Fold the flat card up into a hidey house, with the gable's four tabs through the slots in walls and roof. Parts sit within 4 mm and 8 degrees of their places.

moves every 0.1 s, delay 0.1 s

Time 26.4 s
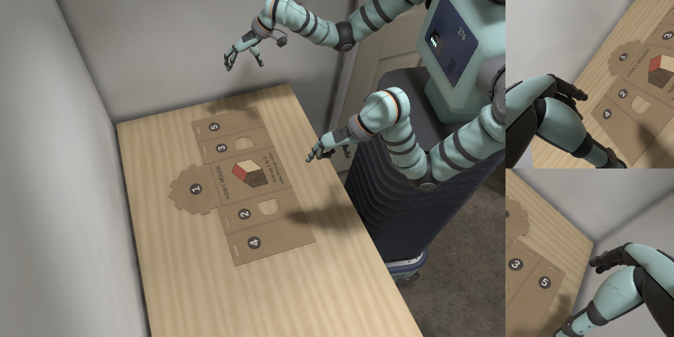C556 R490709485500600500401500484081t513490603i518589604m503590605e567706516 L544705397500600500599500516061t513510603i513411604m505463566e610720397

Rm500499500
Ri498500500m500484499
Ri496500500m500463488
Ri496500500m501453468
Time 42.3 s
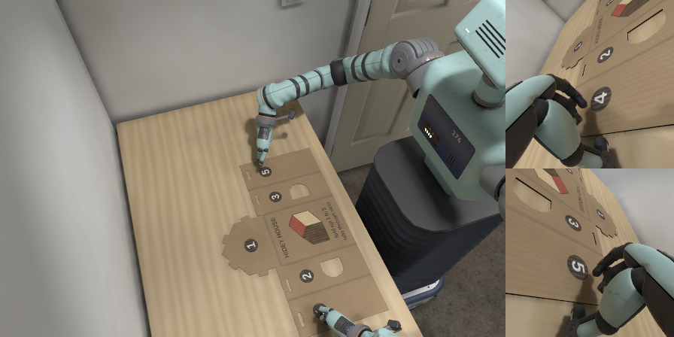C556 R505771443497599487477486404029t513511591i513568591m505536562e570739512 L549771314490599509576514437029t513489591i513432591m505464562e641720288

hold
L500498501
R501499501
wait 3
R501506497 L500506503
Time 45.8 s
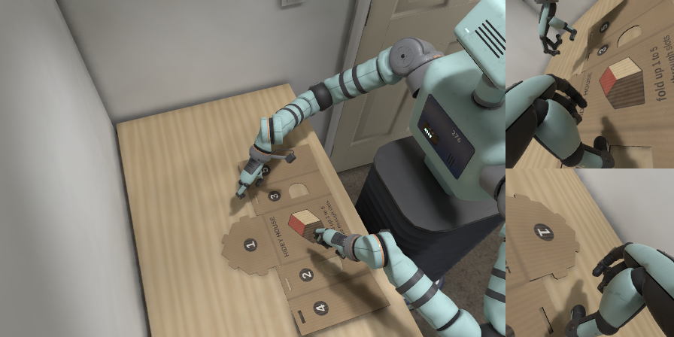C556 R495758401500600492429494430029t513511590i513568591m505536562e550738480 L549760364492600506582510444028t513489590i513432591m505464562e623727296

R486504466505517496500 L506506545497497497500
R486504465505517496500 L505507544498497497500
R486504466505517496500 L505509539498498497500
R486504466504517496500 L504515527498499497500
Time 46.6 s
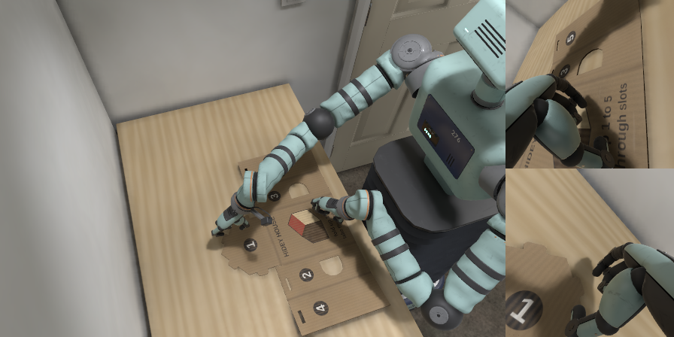C556 R483765372513599503405513472029t513511590i513568591m505536562e545721437 L552772391500600500585500448028t513489590i513432592m505464562e609741317

R500518499 L501509501
R501511502 L501507501
hold
hold
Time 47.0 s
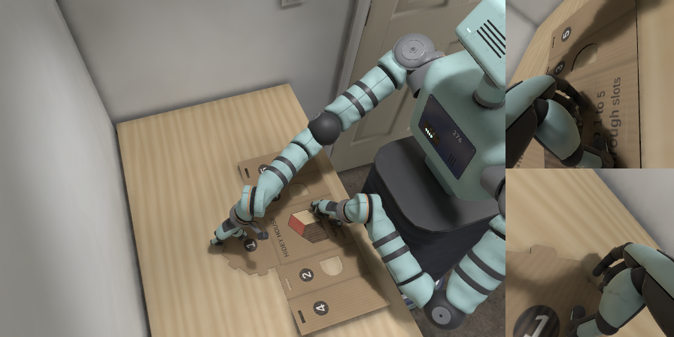C556 R482772369514599503404514476029t513511590i513568591m505536562e546717431 L552775391500600500585500448028t513489590i513432591m505464562e611742317

hold
hold
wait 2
R499499502 Lt501501501
Li500500502
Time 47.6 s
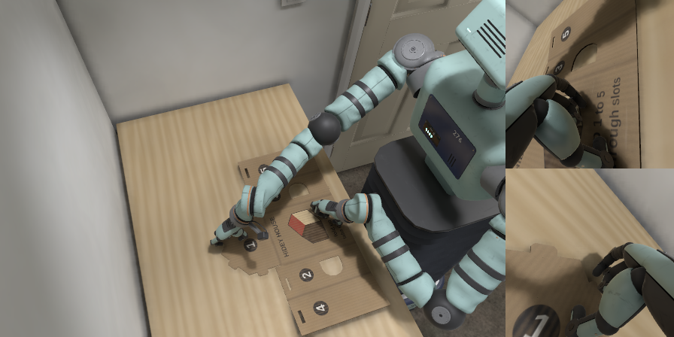C556 R482772369514599503404514476029t513511590i513568591m505536562e546717431 L552775391500600500585500448028t513489590i513432591m505464562e610742317

hold
hold
R501504502
R501509503 Lt500501500
R503507503
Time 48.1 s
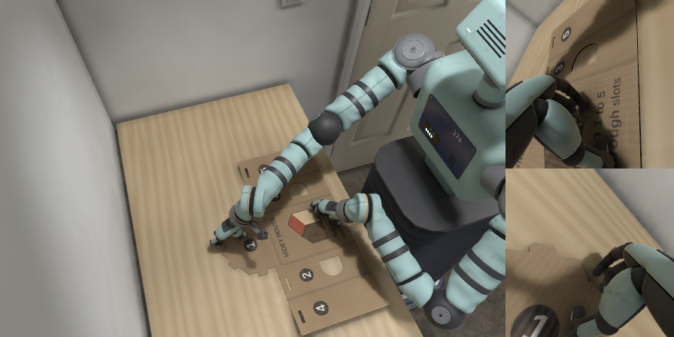C556 R482773370513599503404514476029t513511590i513568591m505536562e546717430 L552775391500600500585500447028t513489591i513433591m505464562e610742317

R505502503
R506501503 Lt501500500
R507501503
R506500503
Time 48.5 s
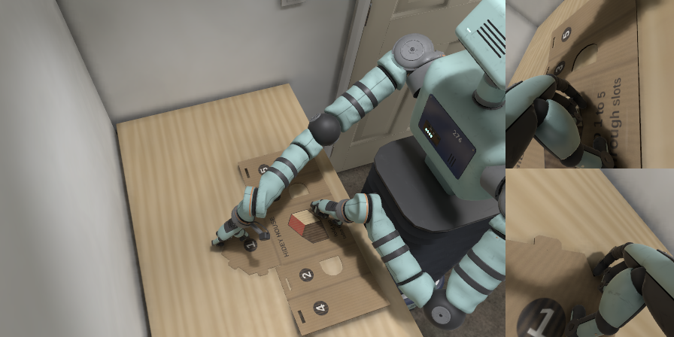C556 R483775370513599503404513476030t513511590i513570591m505536562e547720432 L552775391500600500585500448028t513489590i513433591m505464562e610742317

R503499503i499496501
R502496503i499494500
R502491503i499493500
R502484502499500499500i500492499 Li499499502
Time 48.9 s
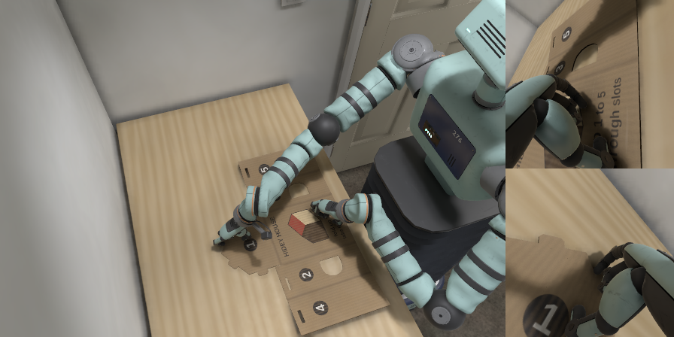C556 R484774371513599503404513476031t513511590i513572592m505536562e547722434 L552775391500600500585500447028t513489590i513433591m505464562e610742317

R503479503i500491499
R506474504498499499500i501491498
R510470504i501490498 Li499498502
R513471505498499499500
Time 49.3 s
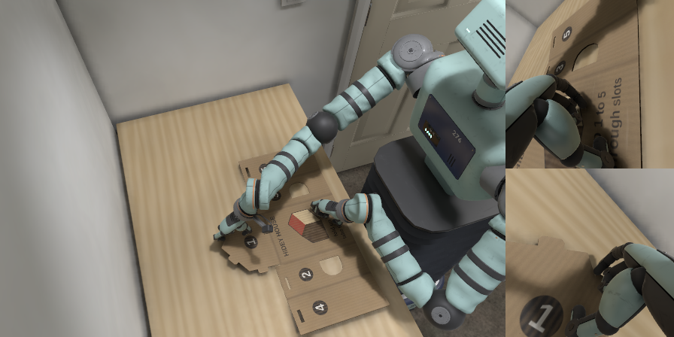C556 R485766371514599501404514475030t513511590i512571592m505536562e546723437 L552775392500600500585500447028t513489590i513433591m505464562e610742317

R512474505498499499500i501489498e495502512
R504480502e490491508
R494488499i501490498e491485499 Lt501500501i499497502
R482508501501500500500i500497499
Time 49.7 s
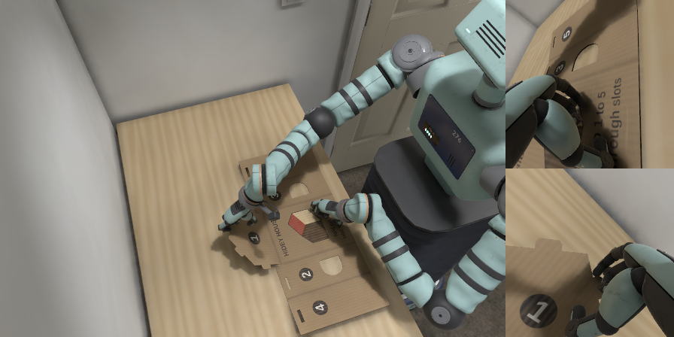C556 R489755373514599499404514474027t513511590i513565591m505536562e544723441 L552775392500600500585500447028t513489590i513433591m505464562e610743317

R474530506501501500500i499504501
R479542504502501501500i499506501
R489543501502501501500i499505501
R500528501 L500507499t500501500
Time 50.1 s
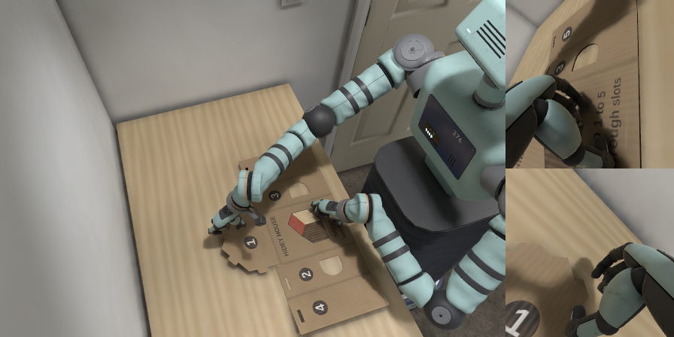C556 R480766373515599501404514475027t513511590i513565591m505536562e543718437 L552775392500600500585500447028t513489591i513433591m505464562e610742317

R509510503500500501500
R512499505
R511494506 Lt501501500i499497501
R509486504
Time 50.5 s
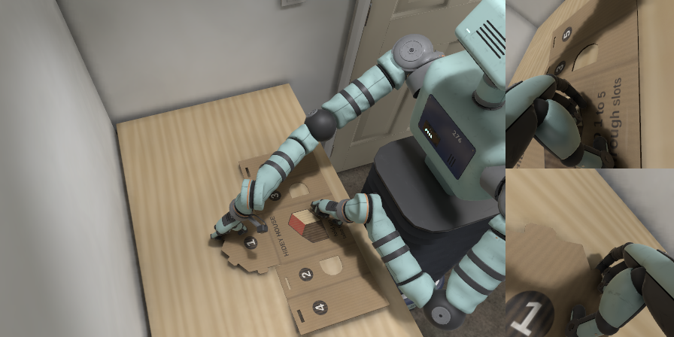C556 R482772374513599502404514476028t513511590i513567592m505536562e545722438 L552775392500600500585501447028t513489590i513433591m505464562e610742317

R507480503499500499500
R504485502 Lt501501501i499496502
hold
hold
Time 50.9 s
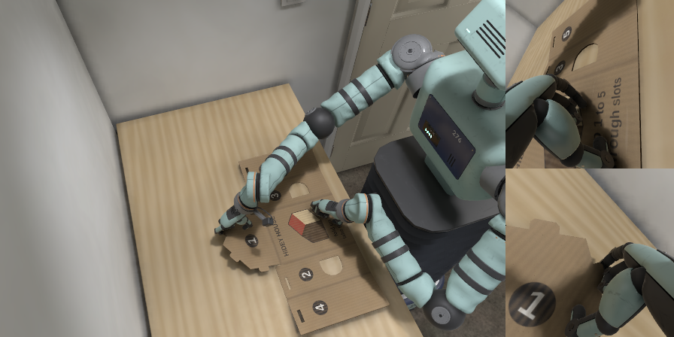C556 R485766376514599501404514475029t513511590i513568592m505537562e544724442 L552775392500600500585500447028t513489590i513433591m505464562e610742317

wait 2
Ri500499499
R501500500m500500501
Lt500501501
Lt500501500i499496502
Ri500498500
R500499500
R500498500t500503500i501497500m500500499
R503493502499500500500t500505500i501495500 Li499495502
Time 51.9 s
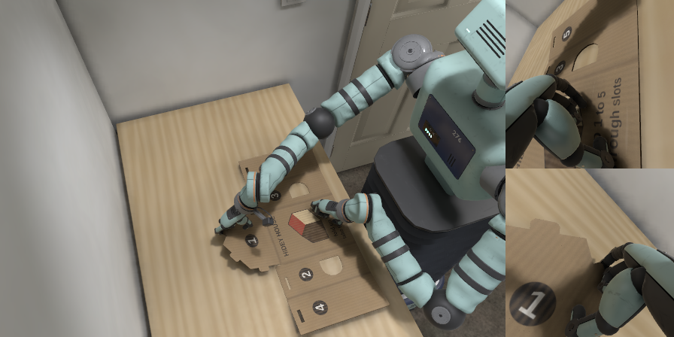C556 R485766376514599501404514476029t513511590i513568591m505537563e545724442 L552775392500600500585500447028t513489590i513433591m505464562e610742317

R505486505
R507481506498499500500t500504500i500495500
R509478506i499500500e498502510
R512477506499499499500e498502509
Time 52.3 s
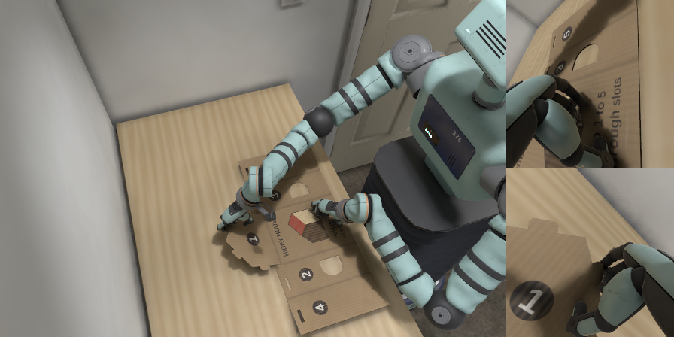C556 R487761377514599499404513475023t513516590i514565592m505537562e544726444 L552775392500600500585500447028t513489590i513433591m505464562e610742317

R513478506498499499500e500504509
R515480507498499501500t501501500 Lt501501501
R517482507498498503500i500500499
R519485507498498504500t500502500
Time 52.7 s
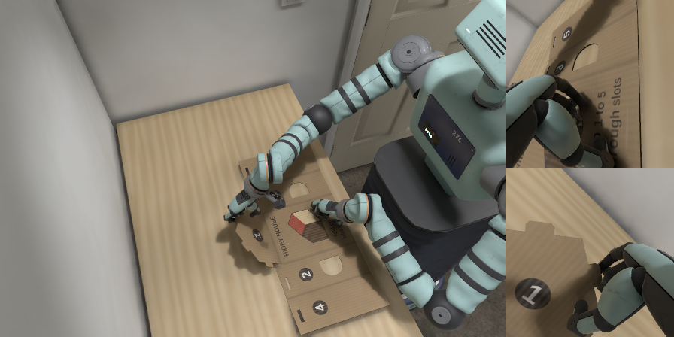C556 R493752379514599497405512473022t513517591i513567592m505537562e544728449 L552775392500600500585500447028t513489590i513433591m505464562e610742317

R520487508498499504500
R522489509498499504500 Lt500502500
R522492508498498505500t500501500 Li498495502
R519495507499498504500t500501500i500499500
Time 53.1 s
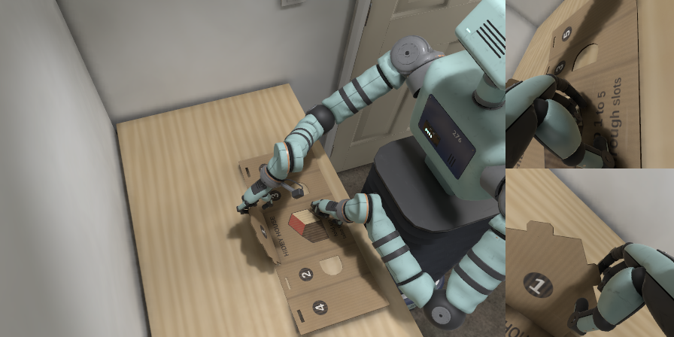C556 R502747383507600493405505470021t514519591i513568592m505537562e548734454 L552775392500600500585500447028t513489591i513433591m505464562e610742317

R515497506499499502500 Lt501502500
R509499503t500501500
R503499501500500500500 Li498494502
hold
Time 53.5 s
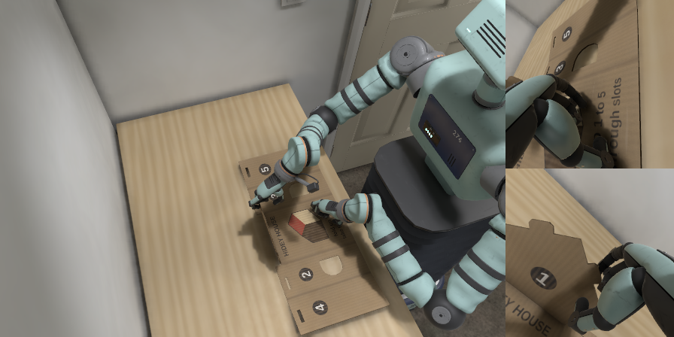C556 R508745385503600492405500469020t514520591i513568592m505537562e551739457 L552775392500600500585500447028t513489590i513433591m505464562e610742317

Rt500497500i500498500
Rt500503498i501492498m500500499
Rt501510496i502486495m500500497 Lt501502501
Rt502515495i503483494
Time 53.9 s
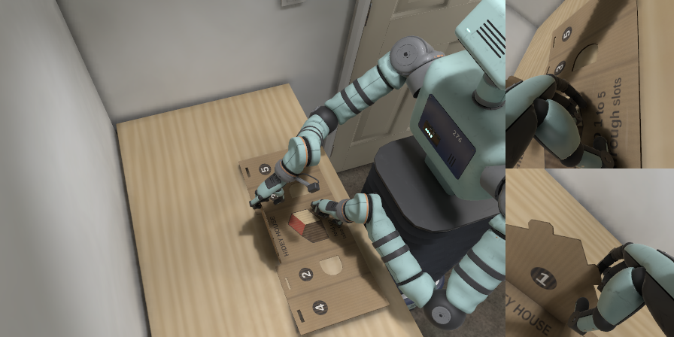C556 R508745385503600492405500469017t514521590i513564591m505537562e551738457 L552775392500600500585500447028t513489590i513433591m505464562e610742317

Ri502488496m500500497
Rt501510497i501490497m500500497 Li498494502
Rt501507498i501493499
Rt501506499i501493499m500500497
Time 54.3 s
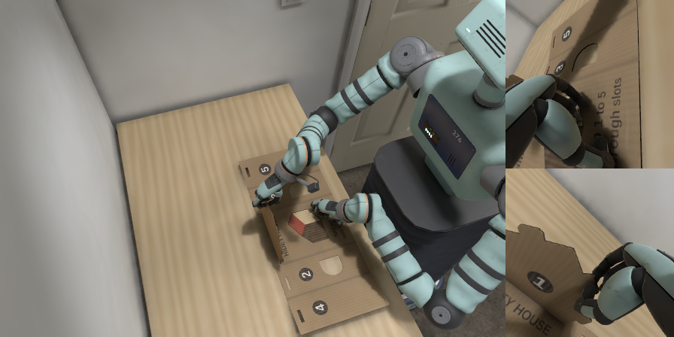C556 R508745385503600492405500469000t515535585i516550587m505537557e551739457 L552775392500600500585500447028t513489591i513433591m505464562e610742317

Rt501507498i501492498
Rt502509496i502490496m500500498 Lt500501500
Rt501510495i502488495m500500498 Li498493502
Rt501511494
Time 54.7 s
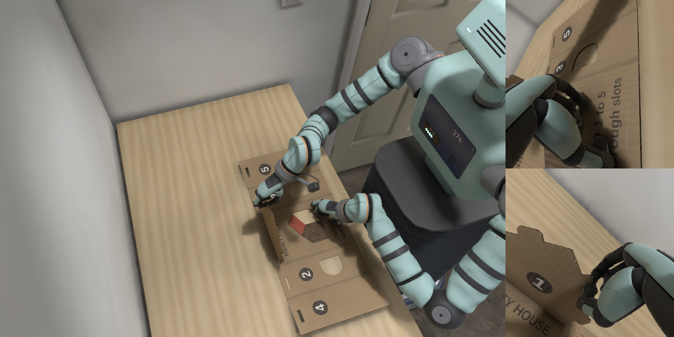C556 R508745385503600492405500469000t516537587i517550589m505537555e551738457 L552775392500600500585500447028t513489591i513432591m505464562e610742317

Rt501511494i501487493m500501498
Rt501512494 Lt501502500
R500502500i501486492
hold
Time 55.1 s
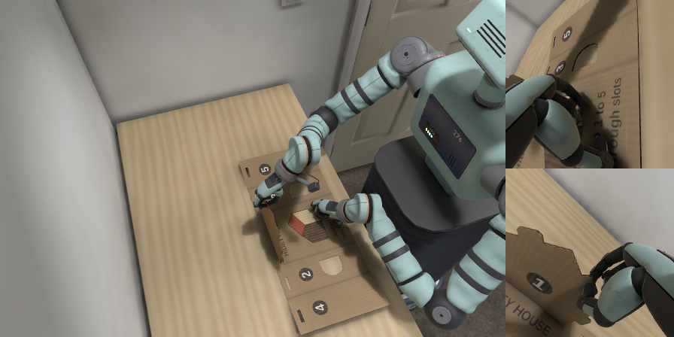C556 R508745385503600491405500469000t515537588i516549590m505538553e551738457 L552775392499600500585501447028t513489590i513432591m505464562e610742317

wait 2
R500504501 L501495495
R501506501 L502483490
L502472482t500499500i499500500
L500469473501500501500i501505499
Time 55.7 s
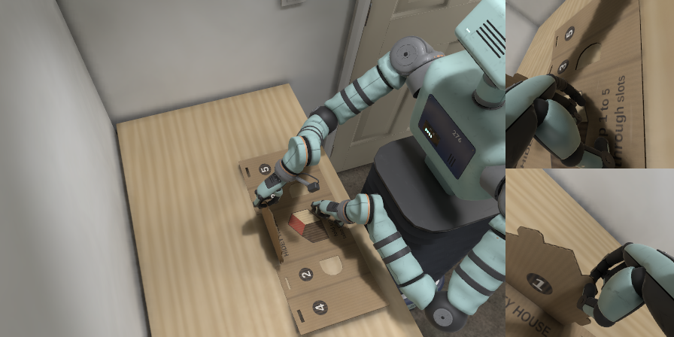C556 R508745385502600491405500469000t515537587i516549590m505538553e551738457 L552772389500600500585500447033t513490591i512426593m505464562e610741315

L496478462502500503500i501506498
L491489452502500504500
L489496447502500504500
L489498447503499504500
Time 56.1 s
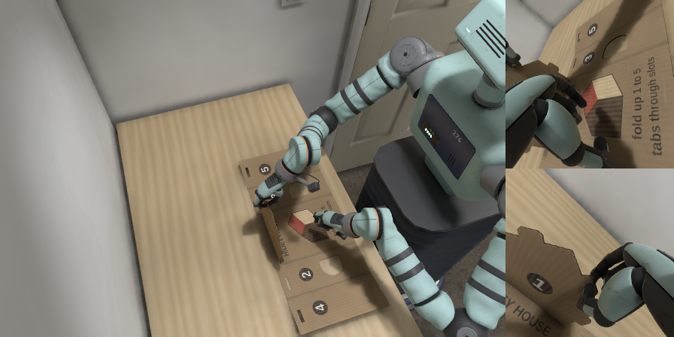C556 R508745385502600491405499469000t515537587i516549590m505538553e551739457 L551763373496600502585505447029t513489591i513432592m505464562e617732302

L489498447503499504500
L488497447502500505500
L488497447502500505500
L489498447503500504500e519484488
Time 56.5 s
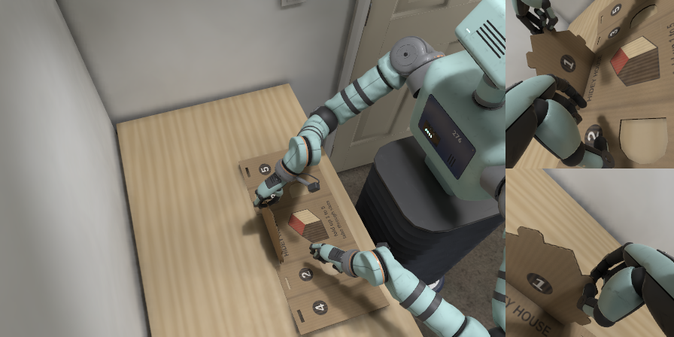C556 R508745385502600491405499469000t515537587i516549590m505538553e551739457 L546762349489599507585513448028t513489591i513432591m505464562e629723291

L488498448503500504500
L488499448502500505500
L489499448502500505500
L490502452502500504500
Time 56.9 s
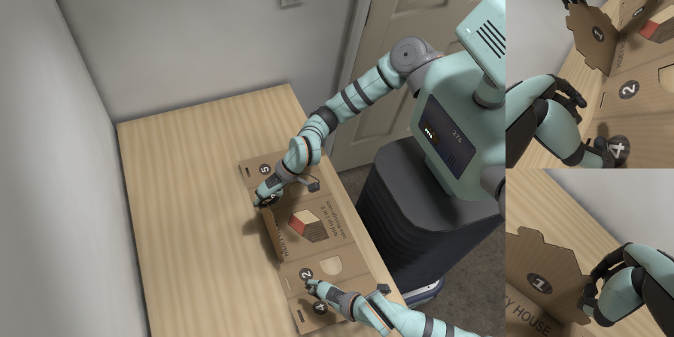C556 R508745385502600491405499469000t515537587i516549590m505538553e551738457 L541761325482598511583521449028t513489591i513432591m505464562e636716287

L492514469501500503500
L495524487
L496524502
L496518512
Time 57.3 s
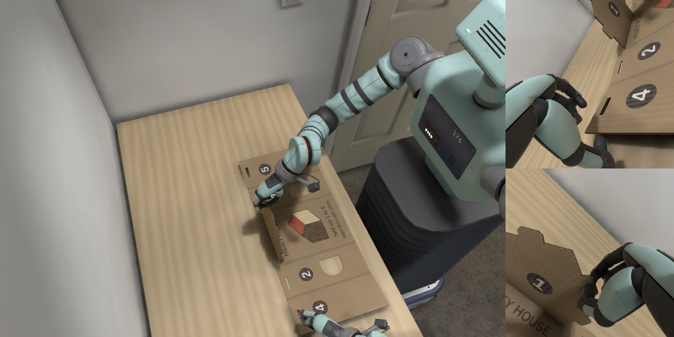C556 R508745385502600491405499469000t515537587i516549590m505538553e551739457 L537767310478597514582526450028t513489591i513432591m505464562e637720288

L495505517500500501500
L495492520
L496475517501500502500
L496460513503500505500
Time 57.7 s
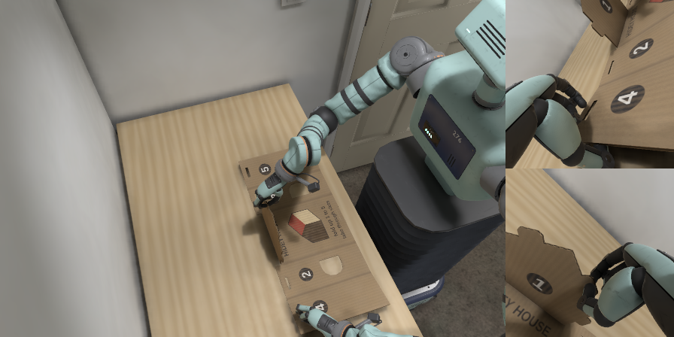C556 R508745385502600491405499469000t515537587i516549590m505538553e551738457 L535771317477596514582527449028t513489591i513432591m505464562e634723290

L496454515504500506500
L495453520504500506500
L493455525505500507500
L491458529505500507500
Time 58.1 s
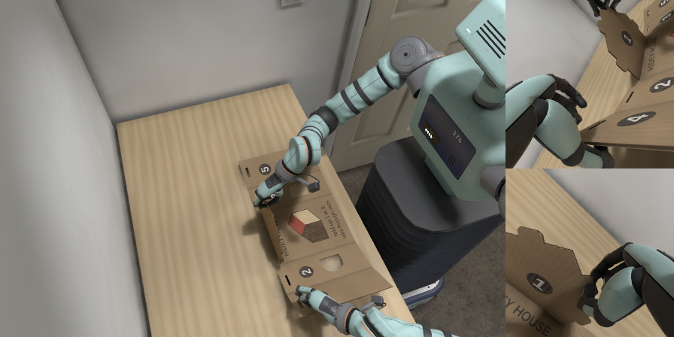C556 R508745385502600491405499469000t515537587i516549590m505538553e551738457 L533752323469593518580536451029t513489591i513432591m505464562e635717287

L490462534504500507500
L490467538505500507500
Rt504511494i503486491 L489472541505500507500t500499499
L487477543505500507500
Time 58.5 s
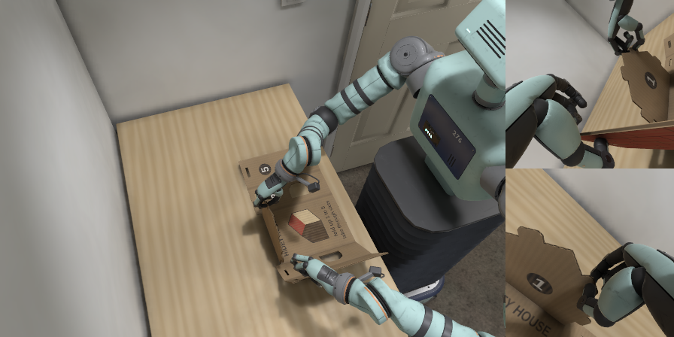C556 R508745385502600491405499469000t515537587i516549590m505538553e551738457 L528736338460588525575547454029t513489591i513432591m505464562e629715288

L488484541504500507500e478523519
L490489537503500506500e480524521
L492494529503500505500
L494497523503500504500t500501500
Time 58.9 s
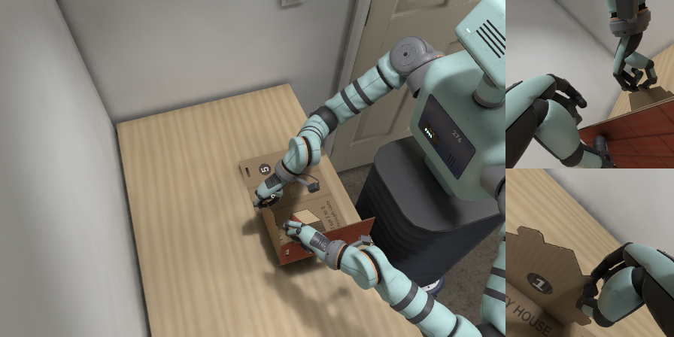C556 R508745385502600491405500469000t515536588i516549589m505538553e551738457 L522728355451582529570557457028t513488590i513432591m505464562e620723295

L495499520502500503500
L495500519502500503500
L495501519502500503500
L496501517501500502500
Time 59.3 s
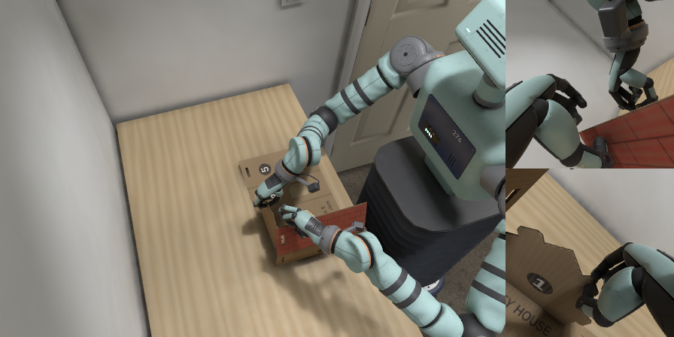C556 R508745385502600492405500468000t515536588i516549589m505538553e551738457 L519727364447578532567562459028t513489590i513432591m505464562e615730301

L497500510
L499499504500500501500
hold
Lt501500500
